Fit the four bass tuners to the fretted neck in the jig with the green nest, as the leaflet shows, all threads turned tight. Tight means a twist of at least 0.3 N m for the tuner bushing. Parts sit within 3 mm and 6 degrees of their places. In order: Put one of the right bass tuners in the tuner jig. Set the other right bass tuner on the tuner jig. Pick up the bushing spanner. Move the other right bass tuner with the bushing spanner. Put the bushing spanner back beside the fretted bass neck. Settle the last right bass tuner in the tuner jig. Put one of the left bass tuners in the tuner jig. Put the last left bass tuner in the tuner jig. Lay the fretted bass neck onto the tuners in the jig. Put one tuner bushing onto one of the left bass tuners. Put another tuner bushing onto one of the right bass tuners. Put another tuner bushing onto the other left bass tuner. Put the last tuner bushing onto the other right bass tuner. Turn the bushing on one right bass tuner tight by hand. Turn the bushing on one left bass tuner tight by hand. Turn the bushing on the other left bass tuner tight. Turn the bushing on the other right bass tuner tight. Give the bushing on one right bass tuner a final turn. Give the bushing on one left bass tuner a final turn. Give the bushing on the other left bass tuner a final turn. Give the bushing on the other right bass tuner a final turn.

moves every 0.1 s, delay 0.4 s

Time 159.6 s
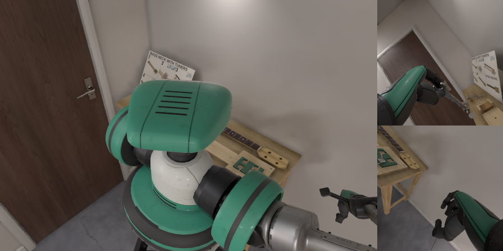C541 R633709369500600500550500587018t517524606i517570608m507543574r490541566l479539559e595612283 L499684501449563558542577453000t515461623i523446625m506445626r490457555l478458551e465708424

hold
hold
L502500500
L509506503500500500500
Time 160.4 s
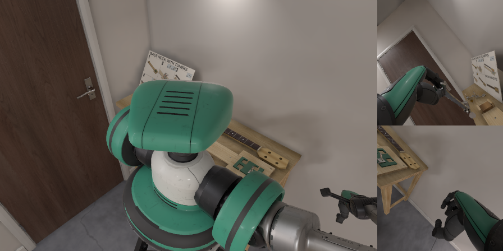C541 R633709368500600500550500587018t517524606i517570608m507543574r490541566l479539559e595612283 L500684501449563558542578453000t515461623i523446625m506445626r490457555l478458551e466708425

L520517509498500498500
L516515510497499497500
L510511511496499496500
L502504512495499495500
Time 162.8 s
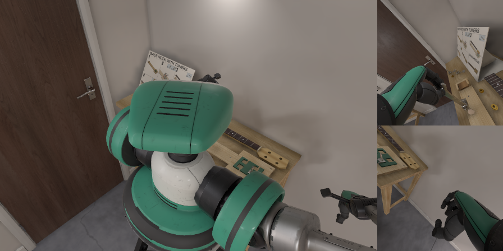C541 R633709368500600500550500587018t517524606i517570608m507543574r490541566l479539559e595612283 L495695529478596518576528441000t515461623i523446625m506445625r490457555l478458551e485694440

L484506510496496493500
L484507510495496493500
L483507510495496493500
L484506510496496493500
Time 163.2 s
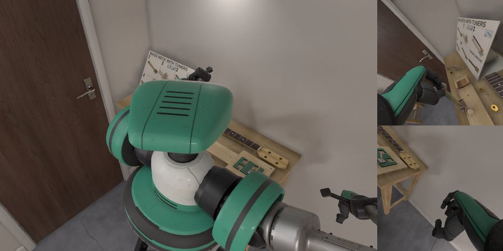C541 R633709368500600500550500587018t517524606i517570608m507543574r490541566l479539559e595612283 L489695533487599509581515444000t515461623i523446625m506446625r490457555l478458551e485690445

L484506510497496493500
L484505510497496493500
L485505509496496493500
L490503506
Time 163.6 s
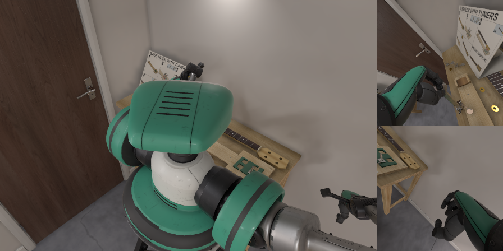C541 R633709368500600500550500587018t517524606i517570608m507543574r490541566l479539559e595612283 L483698537497600502585503447000t515461623i523446625m506446625r490457555l478458551e483687449

L496501503
hold
hold
L500498503501499499500
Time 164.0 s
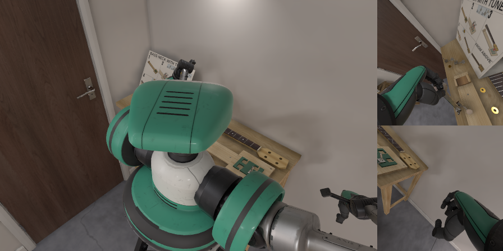C541 R633709368500600500550500587018t517524606i517570608m507543574r490541566l479539559e595612283 L477700540507600496587492452000t515461623i523447625m506446625r490457555l478458551e482683453

L500497506500499498500t509457473m497527481
L499499510499498497500
L498502512499497497500
L498504514498496496500
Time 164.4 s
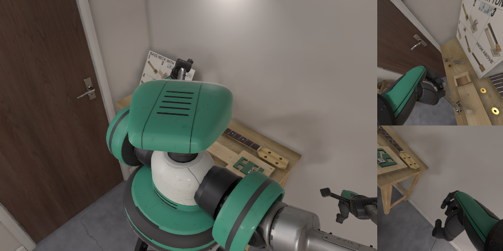C541 R633709368500600500550500587018t517524606i517570608m507543574r490541566l479539559e595612283 L477700541508600496588491453000t515461623i523447625m506446625r490457555l478458551e482683453

L498505513498496495500
L496506511498496494500
L493507509498496494500
L491508506498495494500
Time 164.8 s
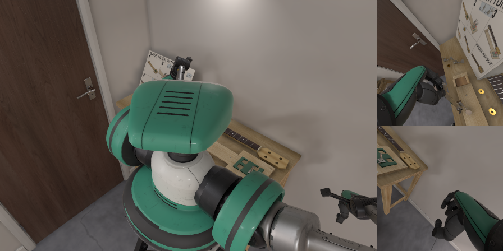C541 R633709368500600500550500587018t517524606i517570608m507543574r490541566l479539559e595612283 L476700545512599493589486456000t515461623i523447625m506446625r490457555l478458551e481677457

L489508503499495494500
L489508502499495494500
L488508502499495494500
L488508502499495494500
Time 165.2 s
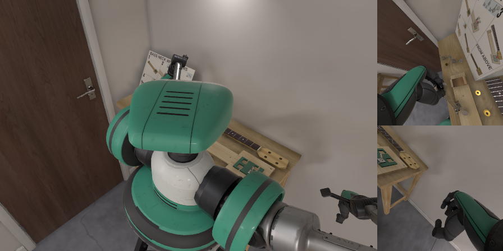C541 R633709368500600500550500587018t517524606i517570608m507543574r490541566l479539559e595612283 L474703549521597490590477462000t515461623i523447625m506446625r490457555l478458551e479672461

L488509502499495494500
L487508502499495494500
L487508502498495494500
L487508501498496495500
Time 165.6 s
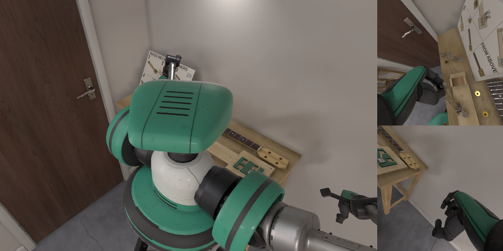C541 R633709368500600500550500587018t517524606i517570608m507543574r490541566l479539559e595612283 L470706550529595490590469468000t515461623i523447625m506446625r490457555l478458551e476670463

L488508501498495495500
L488508501499495495500
L489507502499496494500
L493505501
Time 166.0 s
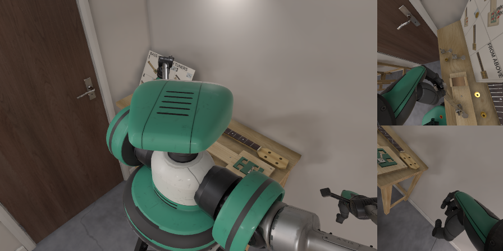C541 R633709368500600500550500587018t517524606i517570608m507543574r490541566l479539559e595612283 L466709550538592489588460475000t515461623i523446625m506446625r490457555l478458551e472669464

L496501501500499499500
hold
hold
hold
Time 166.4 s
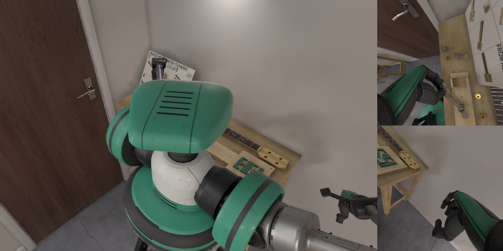C541 R633709368500600500550500587018t517524606i517570608m507543574r490541566l479539559e595612283 L461712551546588489586453480000t515461623i523446625m506446625r490457555l478458551e468667466

L497503499500499498500
L493506499499498496500t507457473m497526482
L490508499499497494500
L489507499499497494500
